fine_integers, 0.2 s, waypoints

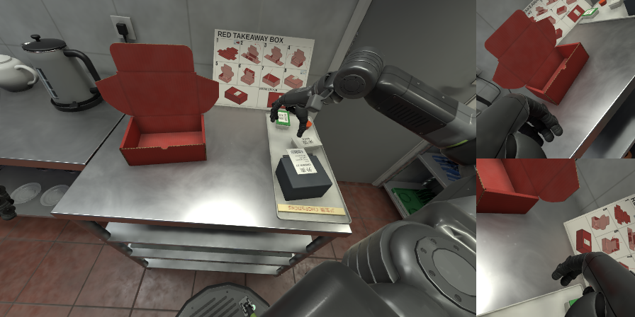R 403 -423 950, 4 -13 -99, 98 18 1, 78, tips 15 1 125, 24 93 125, 6 93 125, -10 40 66, -21 39 60. L 411 199 974, 8 -11 -99, -57 81 -14, 32, tips 15 -23 124, 21 -70 125, 4 -71 125, -13 -71 121, -27 -73 109. Base. Head -33 41. Camera 135 -46 1274, 52 -41 -75, -54 -84 8
40302,-42326,95044,19396,23263,-1131,7775,1509,53,12458,2363,9320,12523,629,9336,12512,-1025,4019,6586,-2132,3878,5954,41081,19884,97389,-9366,29426,-2083,3203,1451,-2336,12414,2073,-7021,12492,420,-7056,12496,-1256,-7062,12149,-2729,-7300,10905,0,0,0,-5757,7242

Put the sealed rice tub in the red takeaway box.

40017,-49289,94430,21917,20402,-2279,7793,1513,-3,12457,2366,9283,12568,631,9313,12511,-989,4044,6595,-2090,3879,6008,41142,19952,97356,-9298,29491,-2029,3152,1458,-2306,12420,2071,-7037,12494,424,-6989,12494,-1258,-7058,12152,-2730,-7285,10904,-1,-28,4,-5751,7241
